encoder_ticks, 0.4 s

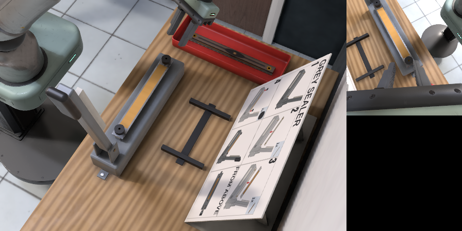R joints 1 35 47 76 -38 111 -22, 499 151 174, -22 -51 -83, -91 40 0, 36. Torso joints 346. Camera 838 -514 1097, -23 43 -87, 88 47 0
2064,2452,2586,2909,1612,3310,1794,36,346

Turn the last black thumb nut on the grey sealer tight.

done
